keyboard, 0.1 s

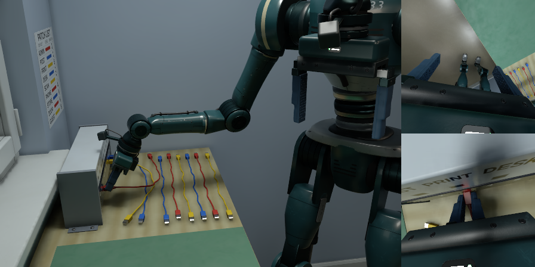R -297 554 1135, -49 87 -7, -14 0 99, 14. L 191 188 573, 0 100 0, -73 0 68, 110. Base. Camera 615, -1 33 94, 100 4 0

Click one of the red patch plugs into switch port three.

R> z15
